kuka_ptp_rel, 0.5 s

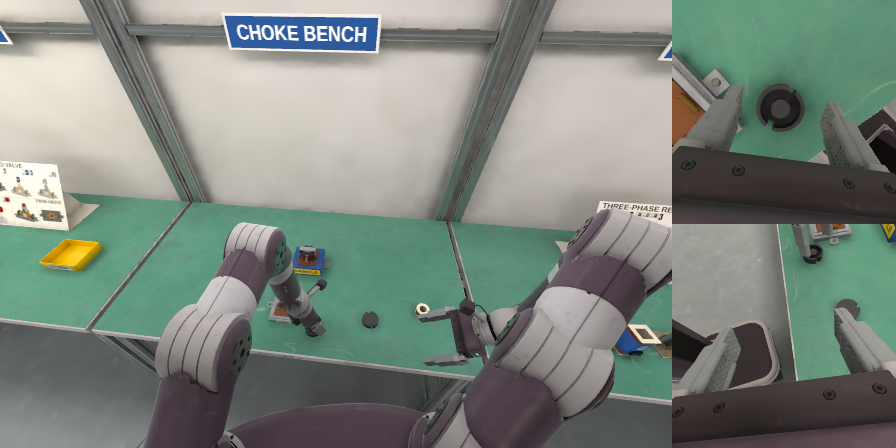R joints 50 43 3 129 50 55 0, 293 -251 226, 17 77 -62, 98 -18 5, 94. L joints -16 53 22 96 109 12 28, 448 34 57, 15 -24 -96, -86 -51 -1, 78. Torso joints 768. Base. Camera 25 -8 888, 72 -5 -69, -7 -100 0

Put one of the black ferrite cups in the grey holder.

R: PTP_REL {A1 0.05, A2 0.02, A3 -0.02, A4 0.02, A5 -0.03, A6 0.00, A7 -0.03}
L: PTP_REL {A1 0.12, A2 3.34, A3 4.18, A4 -6.48, A5 3.35, A6 0.14, A7 -3.89}
